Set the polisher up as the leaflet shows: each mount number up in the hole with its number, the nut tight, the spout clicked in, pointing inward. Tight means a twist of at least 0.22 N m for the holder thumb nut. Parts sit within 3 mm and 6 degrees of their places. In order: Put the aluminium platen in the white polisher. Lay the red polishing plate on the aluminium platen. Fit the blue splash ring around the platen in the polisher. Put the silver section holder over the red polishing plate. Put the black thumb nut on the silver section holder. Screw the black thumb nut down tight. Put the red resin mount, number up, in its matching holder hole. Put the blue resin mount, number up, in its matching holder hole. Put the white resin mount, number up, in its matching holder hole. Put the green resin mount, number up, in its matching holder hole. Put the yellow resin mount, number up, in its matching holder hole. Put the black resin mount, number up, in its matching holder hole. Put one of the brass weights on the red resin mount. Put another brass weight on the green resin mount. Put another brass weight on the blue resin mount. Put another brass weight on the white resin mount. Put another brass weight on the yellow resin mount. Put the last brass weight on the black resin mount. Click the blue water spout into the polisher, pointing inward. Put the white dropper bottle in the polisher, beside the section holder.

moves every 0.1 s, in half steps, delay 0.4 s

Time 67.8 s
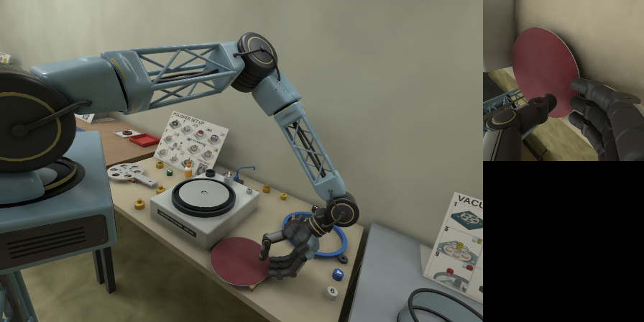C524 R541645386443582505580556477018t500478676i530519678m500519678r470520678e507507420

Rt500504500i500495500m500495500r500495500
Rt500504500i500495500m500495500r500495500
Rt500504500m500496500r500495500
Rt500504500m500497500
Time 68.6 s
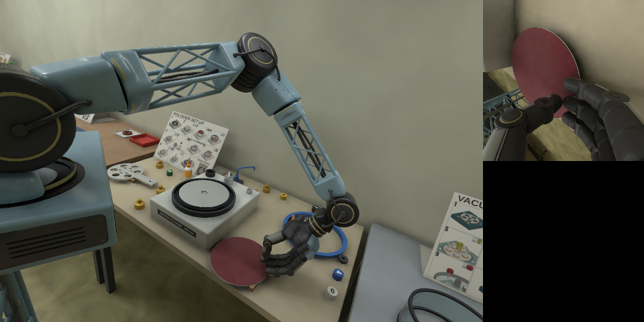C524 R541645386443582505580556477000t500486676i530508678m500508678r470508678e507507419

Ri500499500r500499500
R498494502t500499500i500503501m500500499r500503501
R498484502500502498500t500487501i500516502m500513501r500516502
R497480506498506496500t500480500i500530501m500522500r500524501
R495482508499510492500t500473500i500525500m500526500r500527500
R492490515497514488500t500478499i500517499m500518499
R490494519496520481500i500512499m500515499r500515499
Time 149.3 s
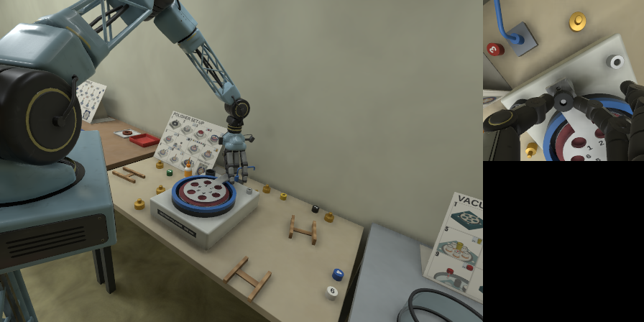C524 R502620487500600500524500403027t500474675i530594676m500524678r470601674e429473443

R502496500500496500500m500500499
R502498500500476500500t500498500m500499500
R500500500500444500500m500499500
R498502500498416500500t500496500i500506497m500502500r500505497
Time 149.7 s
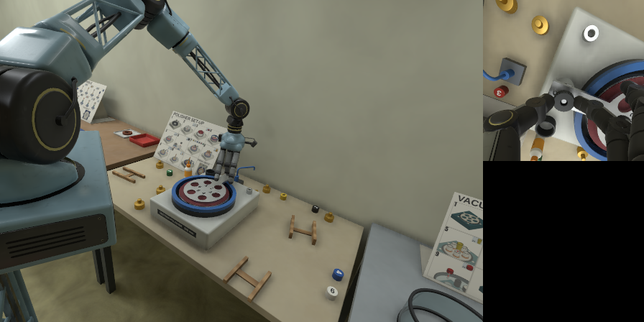C524 R502620487500600500476500403028t500474676i530594676m500525678r470600675e423477445

R500500498498402500500t500492500i500515492m500507499r500512492
R500500498498400500500t500491500i500520489m500510499r500516489
R500502498500400502500i500520488m500507500r500512492
R500500500500398502500i500516489m500503500r500509493
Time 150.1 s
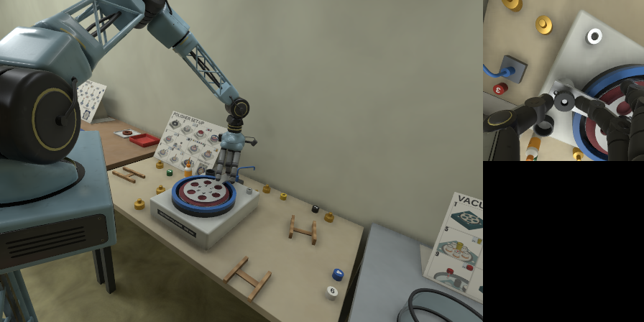C524 R502620488501600500491500400032t500472676i530594676m500528678r470601674e425475444

R502500498498398502500i500510492r500507494e542480481
R500500500498398500500i500505495r500507494
R498502498500398500500i500503497r500505495
R500500498500398500500i500504496r500503497
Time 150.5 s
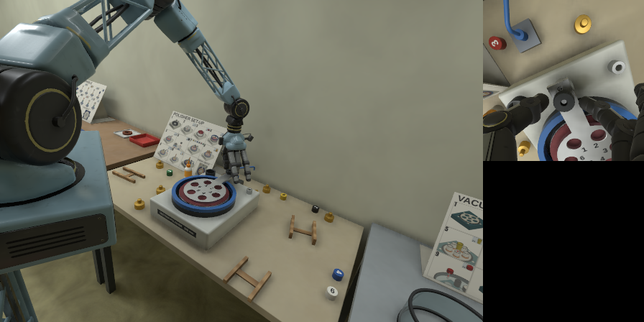C524 R502620488501600500557500418048t500464676i530614666m500536678r470615665e434470441

R502500498500398502500i500505496r500502498
R500502500498398502500
R500502500498398500500i500504496
R500500498500402500500i500501499e540490480
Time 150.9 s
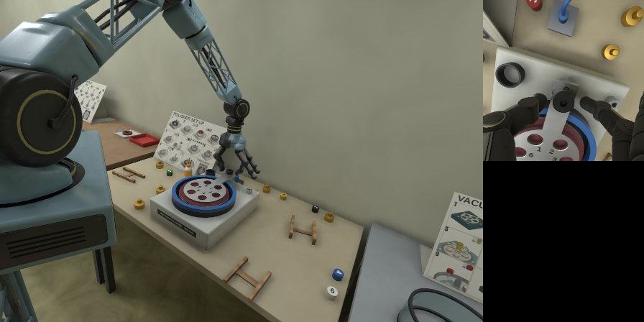C524 R502620488501600500597499476050t500463676i530620661m500536678r470623659e443465436

R500504498500422502500
R500508498500448502500
R500510500500474500500
R498506500
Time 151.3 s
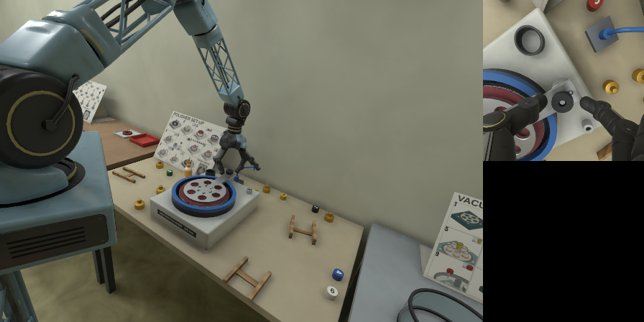C524 R502620488501600500589499546050t500463676i530624657m500536678r470625657e453462432

hold
hold
R502494500500490500500t500501500m500499500
R500488500500474500500t500504500m500496500
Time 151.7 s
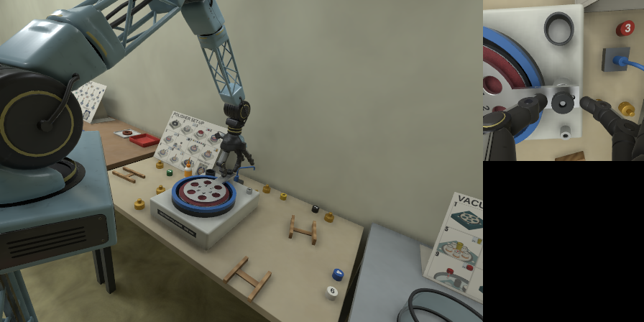C524 R502621488500600500562500578050t500463676i530624657m500536678r470625657e458462429

R500488498500440500500
R500494498498410500500t500499500m500500501
R502498500498392500500t500505499i500498502m500492498r500498502
R500500502500388500500t500501500i500500499m500499500r500501500
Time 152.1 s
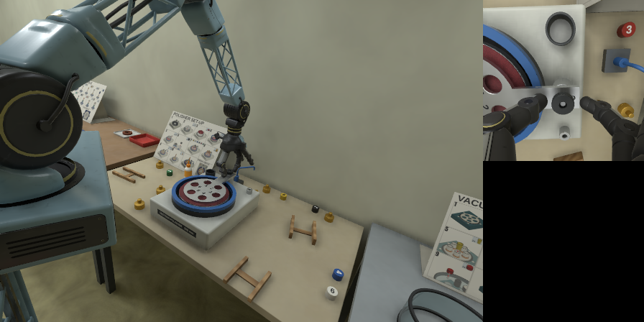C524 R502621488500600500558500581050t500463676i530624657m500536678r470625657e459461429

R500500500500388502500t500504500i500499500m500494499r500499501
R500500498498390502500t500510498i500497503m500486497r500495504
R500500498498390500500t500500501i500503497m500501501r500499500
R500500500500390500500i500504497r500505496e545504475
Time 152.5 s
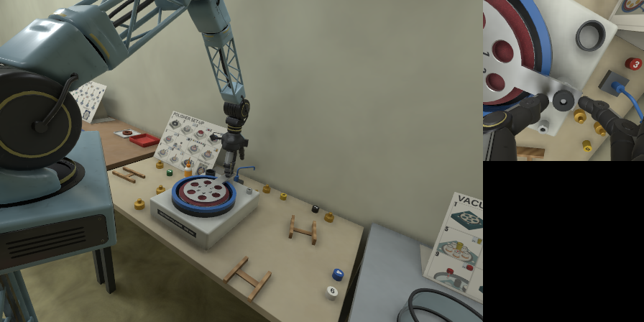C524 R502620488501600500500500600041t500466675i530624658m500531677r470624657e468460424

R500500498500390502500t500495501i500504496m500507501r500509492
R500502498498390502500
R500502500498390500500m500501500r500503497
R498502500500390500500
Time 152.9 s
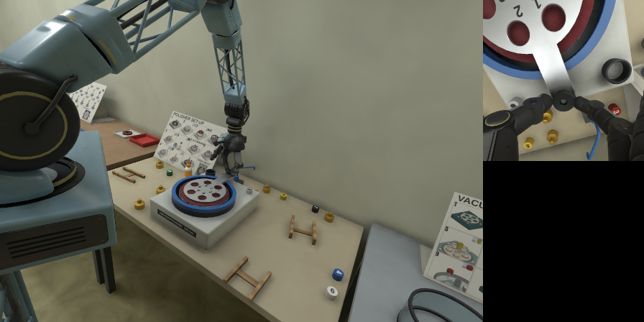C524 R502620488501600500436500577031t500471675i530620661m500525677r470618663e476461419

R498500500500390502500r500501499
R500500498500392502500t500502500m500499500r500502498
R502500500500406500500t500505500m500496500
R500500500500428500500m500495500r500502498
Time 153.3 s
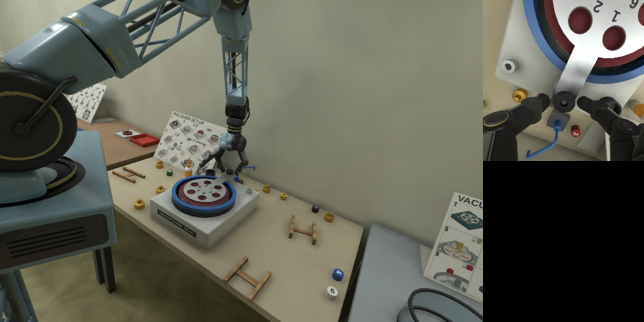C524 R502620488501600500401501510042t500467676i530624657m500532678r470624657e486463414

R500500500500458500500t500505500
R500500500500488500500t500505500m500495500
R500500500500536500500t500501500m500499500
R500500500500580500500t500507497i500497503m500488496r500501499
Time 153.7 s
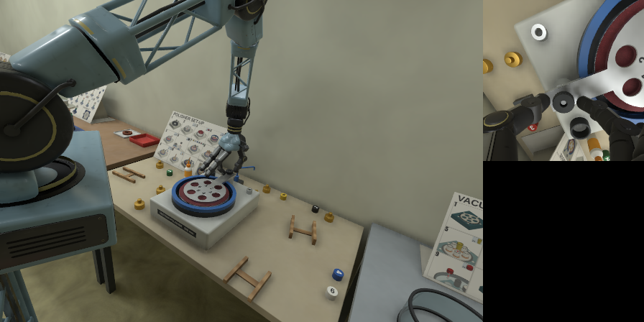C524 R502620487500600500420500440039t500468676i530624657m500530678r470622659e496466408

R498500500502604500500t500516494i500493506m500475490r500498502e451478529
R500498500502608500500t500522491i500493506m500466485r500494505
R500498500502610500500i500492506r500492506
R502498500500612500500t500522492i500492506r500491507
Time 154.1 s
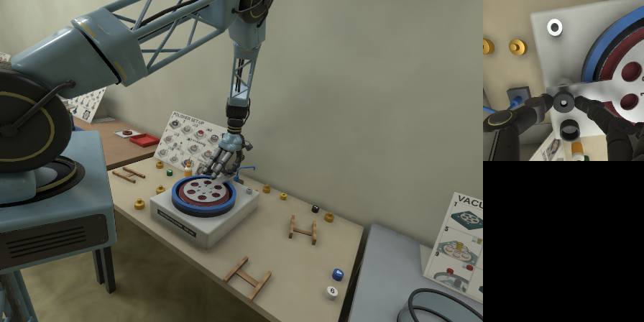C524 R502620488500600500421500438031t500472676i530624657m500527678r470622660e495466409

R500496500500612500500i500492506r500493505
R500496500500612498500i500492505r500493505
R500496500500612498500i500492505r500496502
R502496500500614498500i500492505r500497502
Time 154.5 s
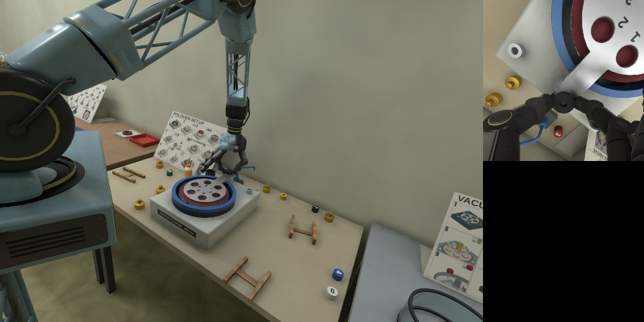C524 R502620487500600501400500500027t500474675i530617663m500524677r470617664e488463413

R502496500502616500500i500492505r500498501e442494530
R502496500502618500500i500492504r500496502
R502496500500618498500
R502496500500618498500
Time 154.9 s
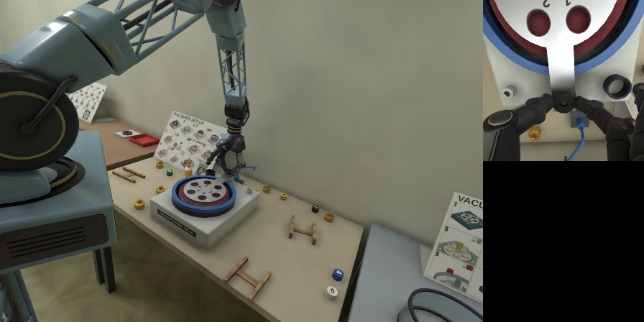C524 R502620487500600500430500571027t500474675i530608670m500524677r470608670e478461419

R502496500500618498500i500496502r500496502
R502494500502618500500r500495502
R502494500502616500500
R502496500500614498500i500499500r500496502
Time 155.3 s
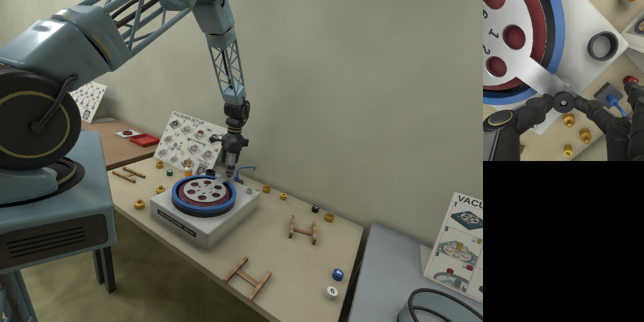C524 R502621487500600500504500600027t500474675i530598675m500524677r470604672e466461425

R502494500500612498500r500496502
R502494500500612498500
R502494498502612500500
R502494500502610500500e443518526
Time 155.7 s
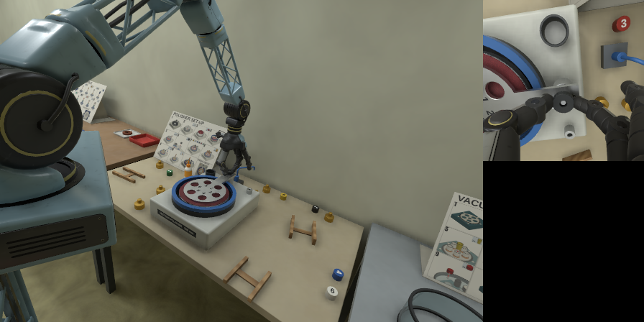C524 R502621488500600500582500557027t500474675i530595677m500524677r470598675e453462432

R502494500502608498500t500521492m500469487
R500494500500606498500
R500494500500604498500
R502494500500602500500t500520492m500470487
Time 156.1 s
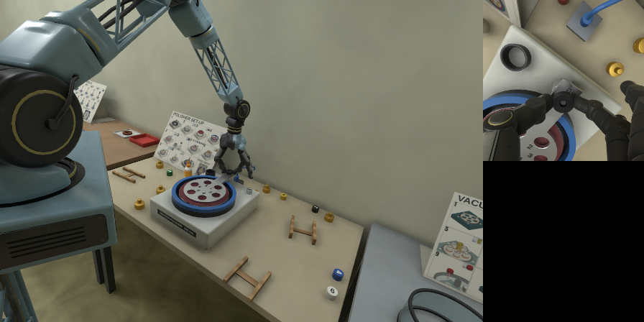C524 R502621488500600500600500491027t500474675i530594676m500524677r470595676e446465435

R502494500500602500500t500519493m500471488
R500494500502600500500t500518493m500472488
R500494500502600498500t500517494m500473489e447532520
R500494500500592498500t500516494e445536520
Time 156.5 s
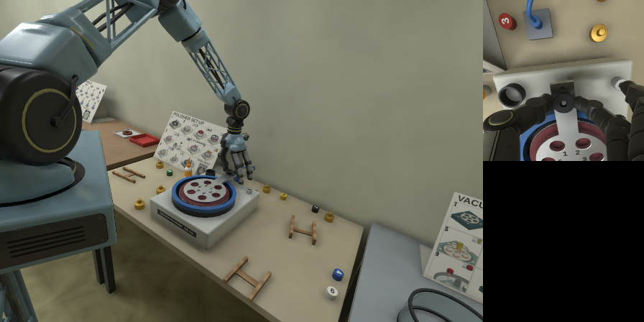C524 R502621488500600500560500420027t500474675i530595676m500524678r470595676e433471441

R500494500500560500500m500474489
hold
Rt500515495m500474490
hold
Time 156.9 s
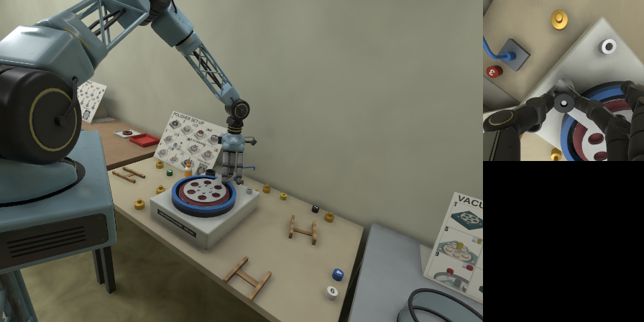C524 R502621487500600501502501400027t500474675i530595676m500525678r470595676e427475444

hold
R500494500500502500500t500507498m500487496
R500494500500504500500t500500499m500499500
R500494500500496500500t500499500m500501500
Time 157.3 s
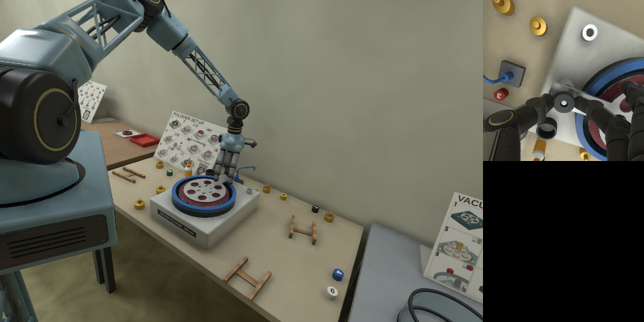C524 R502621487500600500475500403028t500474675i530595676m500525678r470595676e423478446

R500496498500480500500
R500498498500448500500t500499500m500499499e538470484
R500500498500418500500t500498500m500500499
R500500498498402500500t500494500i500502499m500504499r500502499
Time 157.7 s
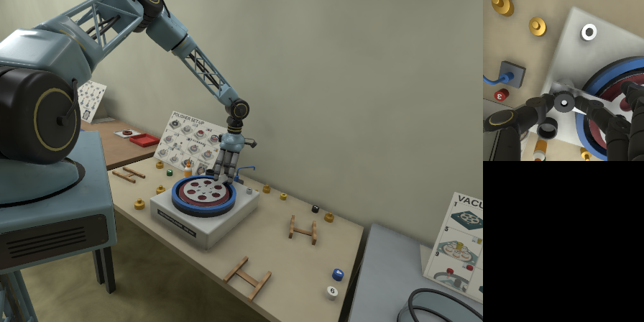C524 R502621488500600500474500404029t500474676i530595676m500527679r470595676e422478446

R500502498498398500500i500515492r500515492
R498500500498396502500t500495500i500520489r500520488
R502500498500394502500t500498500i500520488m500501500r500520487
R500500496500394502500i500516488r500516489
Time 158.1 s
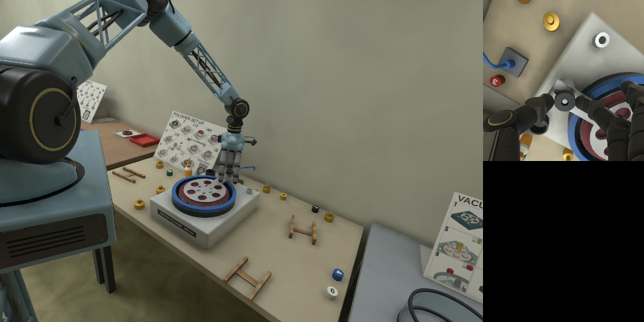C524 R502620488501600501505500400033t500473676i530595676m500528679r470595676e428473443

R498500498500394500500i500511491r500511491
R498500500498394500500r500507494
R500498500498392500500i500504497
R500500498498390500500
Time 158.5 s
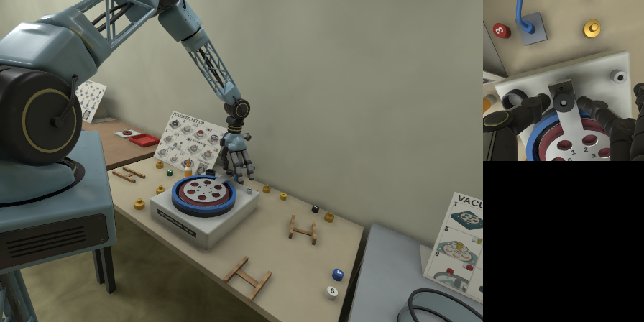C524 R502620488500600500571500429041t500467676i530613666m500531678r470612666e438468439

R500500498500388502500i500501499r500501499
R500500498500388502500e551488475
R502500498500388502500
R498500500498390500500
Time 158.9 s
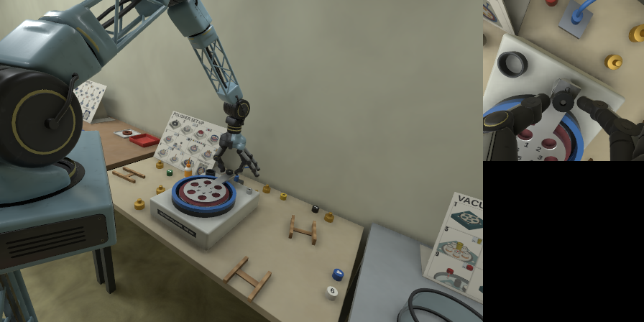C524 R502620488501600500600499506041t500467676i530624657m500531678r470623658e450463433

R500500500498390500500
R500500500498388500500
R502500498500388502500
R500498498500390502500
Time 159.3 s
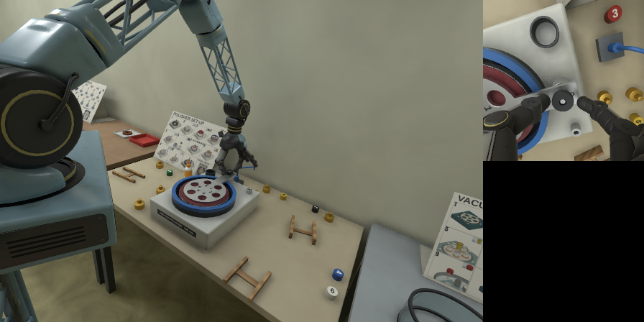C524 R502620487500600500573499569041t500467676i530624657m500531678r470624657e458461429

R500498498500390502500
R500500500498388500500
R500502500498388500500
R500502500498390500500
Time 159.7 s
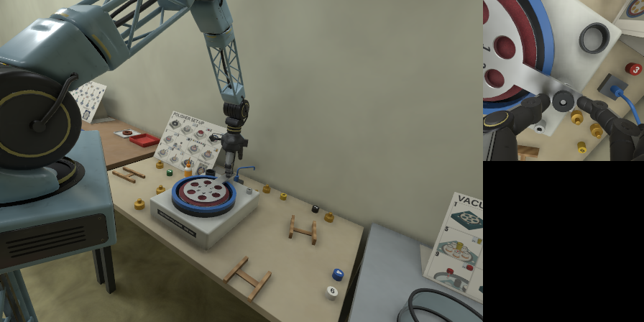C524 R502620488501600500503500600041t500467676i530624657m500531678r470624657e468460424

R500500498500390502500
R500500498500390502500e549512471
R502500498500388502500
R498500500498390500500
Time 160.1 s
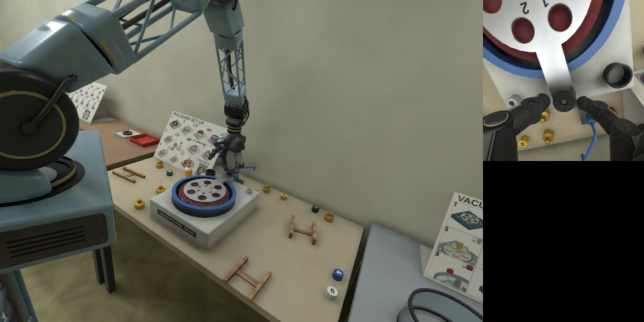C524 R502620488501600500424501565041t500467676i530624657m500531678r470624657e481462417

R500500500498392500500
R500502500500400500500t500502500m500498500
R500502500500414502500t500505500m500496500
R500500500500436502500m500496500
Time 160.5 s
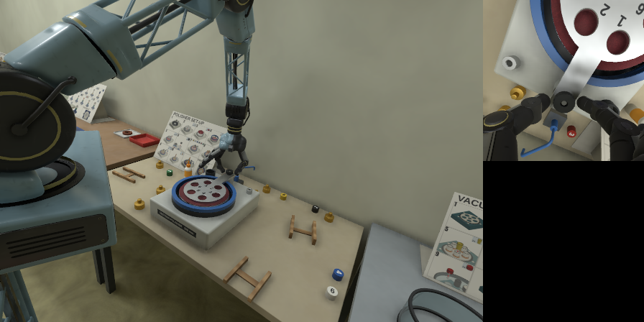C524 R502620487500600500400500503041t500467676i530624657m500531678r470624657e489464413

R498500500500464500500t500505500m500496500
R500500500500502500500t500505500m500496500
R498498500500552500500t500499500m500496500
R500500500502590500500t500501500m500499500
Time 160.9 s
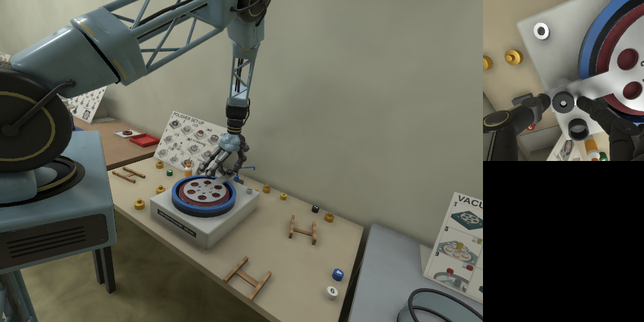C524 R502620487501600500422501437038t500469676i530624657m500530678r470624657e498467407

R500500498502608500500t500510497i500497503m500486496r500497503
R500498498500608500500t500519493i500495505m500474489r500495505
R500498500500610500500t500523491i500493506m500467485r500492506
R500498500500610498500t500520492i500492506m500470487r500492506
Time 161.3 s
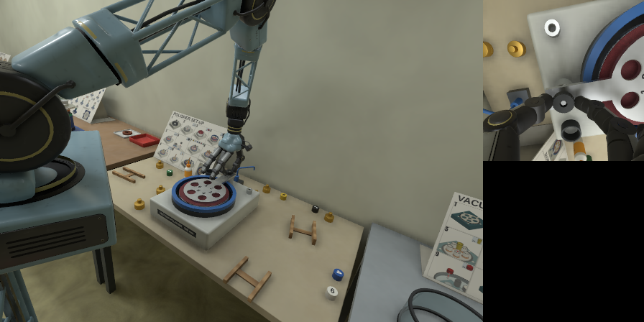C524 R502620487500600500418500443032t500471676i530624657m500526678r470624657e496467408

R500496500500612498500t500521492i500492506m500470487r500492506
R502496500500612500500i500492506r500492505e442486530
R502496500502614500500i500492505r500492505
R502496500502616498500i500492505r500492505
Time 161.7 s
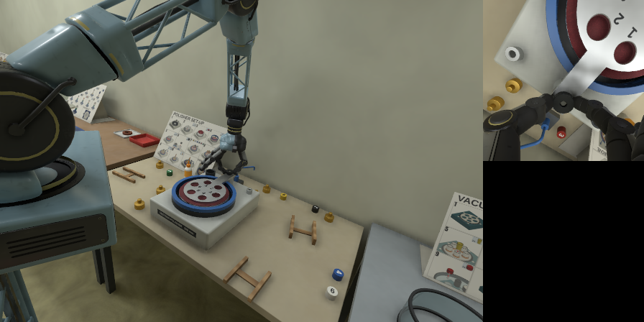C524 R502621487500600500400500506027t500474675i530620661m500524677r470620661e489464412

R502496500500618498500t500520493i500492505r500492505
R502494500500618498500i500492505r500492505
R502494500500616500500i500492505m500470488r500492504
R502494498500616500500i500494503m500471488r500491504
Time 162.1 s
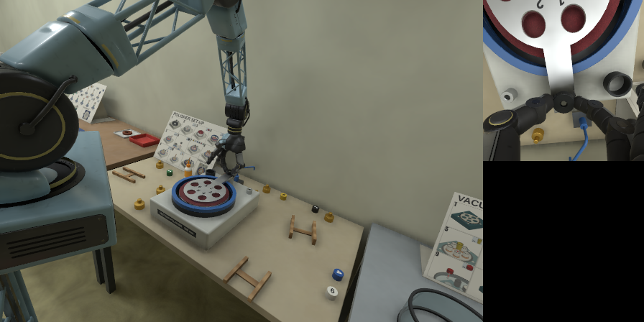C524 R502621487500600500434499575026t500474675i530611668m500524677r470610668e478462418

R502496498500618500500t500519493m500472488
R502496500500618498500t500518494i500498501m500473489
R502494498500616498500t500517494i500497501m500474490
R502494498502614498500
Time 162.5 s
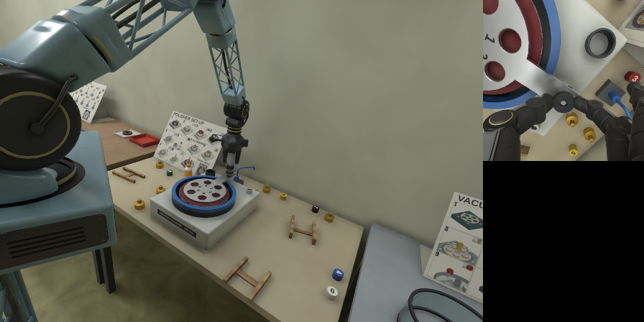C524 R502621488500600500511500599027t500474675i530601674m500524677r470601673e468461424

R502496498502612498500t500517494m500476490
R502494498500612498500t500516494i500499500m500477491
R502494498500610500500t500515495m500479492e440516530
R500494498500610500500
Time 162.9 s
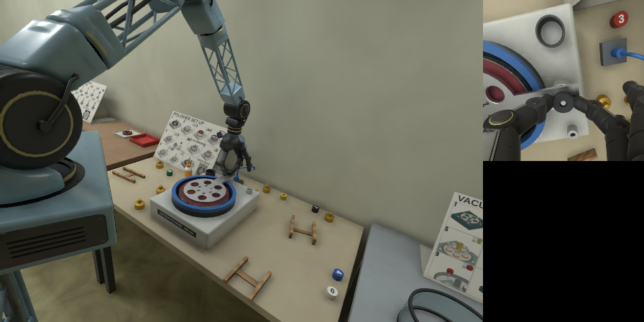C524 R502621488500600500580500560027t500474676i530597675m500524678r470595676e457462430

R500494498502608498500t500514495m500480492
R500494498500606498500
R500494500500606500500m500481493
R500494500500606500500
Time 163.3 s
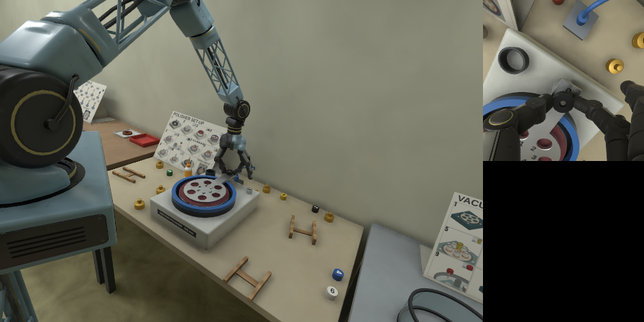C524 R502621488500600500599500485027t500474676i530594676m500524678r470594676e446465435

R500494500502604498500t500513496
R500494500502600498500
R500494500502598500500e452528519
R500494500500580500500t500512496m500482493e452534519
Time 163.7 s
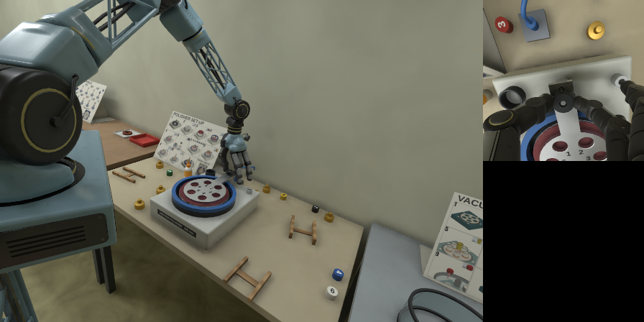C524 R502621487500600500562500422027t500473676i530594676m500524678r470594676e437469440

R500494500500544500500t500511496m500483493
R500494500500514498500m500484494
Rt500510497
Rm500483494
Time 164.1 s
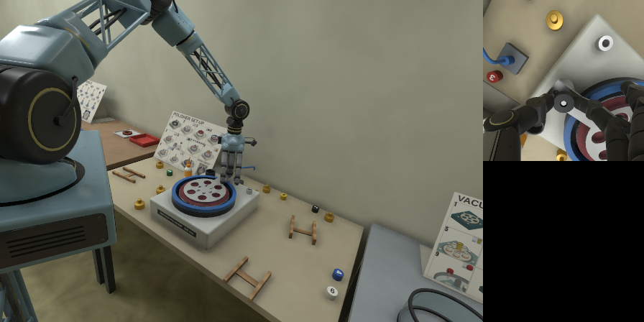C524 R502621487500600500487500401027t500474676i530594676m500524678r470594676e425476445

Rt500508497m500486495
R500494500500502500500t500503499m500494498
R500494500500504500500t500499500m500501500
R500494500500498500500
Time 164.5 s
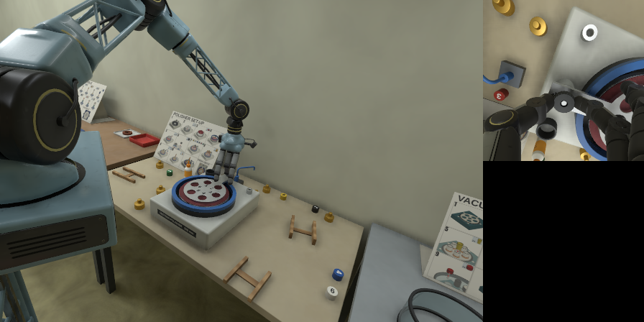C524 R502621487501600500475500403028t500474676i530594676m500525678r470594676e424477445

R500496498500486502500t500499500
R498500498500454502500t500499500m500500499
R500500498500424500500t500496500i500502499m500502500r500502499e525480489
R500500498500406500500t500493500i500510495m500505500r500510495
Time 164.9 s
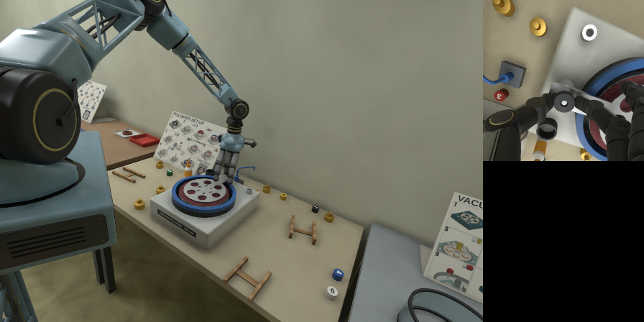C524 R502621488501600500474500403030t500474676i530594676m500527679r470594676e424477445

R500500498498400500500t500493500i500517491m500505500r500520489
R500500498498398500500t500496500i500517490m500502500
R500500500498398500500t500499500i500516489r500515490
R500498498500398500500i500513490r500512492
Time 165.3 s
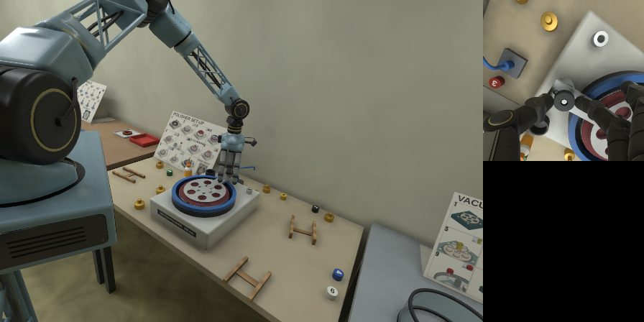C524 R503620487501600500511500401034t500471676i530595676m500528678r470595676e428473443

R500500500500396502500i500510493r500510493e545478479
R500500498498394502500r500507495
R500500498498392500500i500504497
R500498500500390500500r500501499
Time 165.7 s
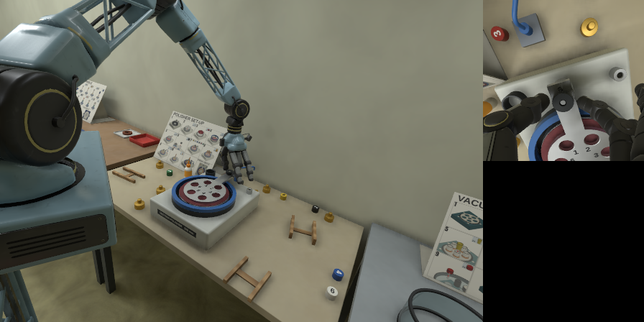C524 R502621487501600500573499432042t500466676i530615664m500532678r470615664e437468439

R500498498500390502500
R500500498498388502500
R500500500498388500500
R500500500500388500500
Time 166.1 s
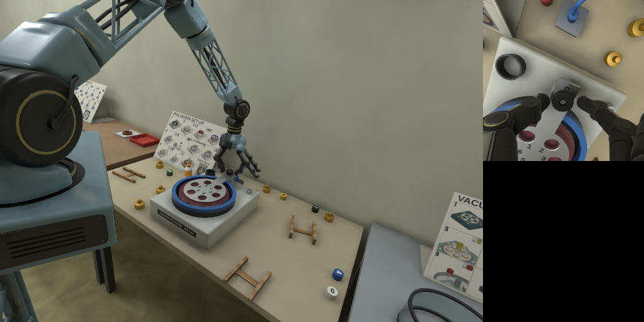C524 R502620487501600500600499501042t500466676i530624658m500531678r470624658e447464434

R500500498500390502500
R502500498498390502500e549494475
R500500500498390500500
R498500500498388500500
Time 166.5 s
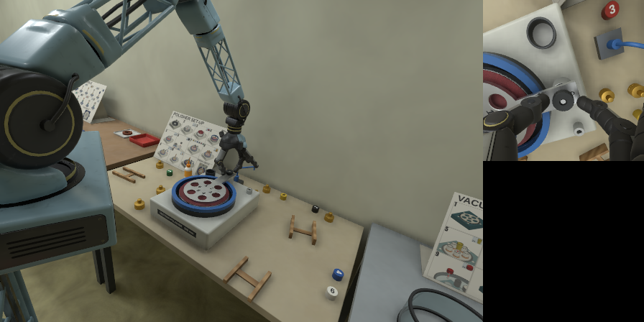C524 R502620487501600500577499564042t500466676i530623658m500531678r470625657e455462430

R500500498500388502500
R502500498500388502500
R500500500500390502500
R498500500498390500500
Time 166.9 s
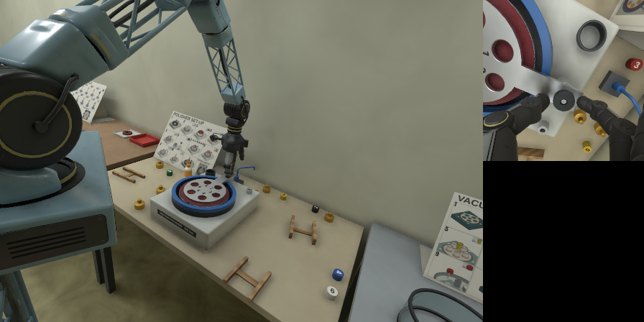C524 R502620487501600500509500600042t500466676i530623658m500531678r470625657e465461425

R500500498498390500500
R500502498500388500500e547510475
R500502500500388502500
R500500500500390502500
